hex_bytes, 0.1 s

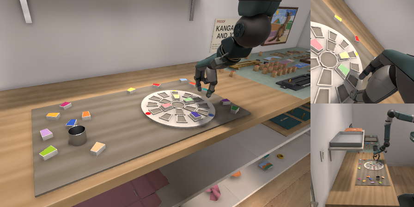R 170 253 562, 7 99 8, -45 -4 89, 16, tips 15 25 124, 15 69 125, 6 44 74. Base. Camera 318, 2 48 88, 100 -4 0

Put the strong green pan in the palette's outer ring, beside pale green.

7547028457A868A6CED2F800800800800800800800800800800800800
